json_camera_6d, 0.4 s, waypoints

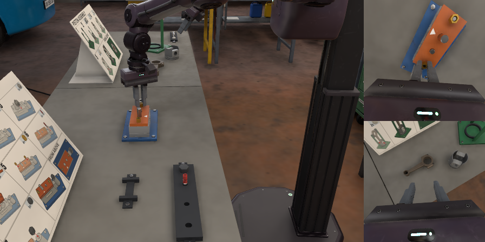R 5 -411 1612, -50 64 58, 40 -42 81, 45. L -138 -62 1208, 0 89 46, -89 21 -40, 12. Base. Camera 576, 0 -89 -46
{"right": {"position": [0.005, -0.411, 1.612], "rotation": [-0.768, -0.639, 0.045, 0.399, -0.422, 0.814], "gripper": 0.045}, "left": {"position": [-0.138, -0.062, 1.208], "rotation": [0.449, 0.412, -0.793, -0.893, 0.205, -0.400], "gripper": 0.012}, "base": [0.000, 0.000, 0.000]}

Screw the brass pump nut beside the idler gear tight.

{"right": {"position": [0.005, -0.411, 1.612], "rotation": [-0.768, -0.639, 0.044, 0.399, -0.424, 0.813], "gripper": 0.045}, "left": {"position": [-0.138, -0.061, 1.208], "rotation": [-0.370, 0.425, -0.826, -0.929, -0.172, 0.328], "gripper": 0.000}, "base": [0.000, 0.000, 0.000]}
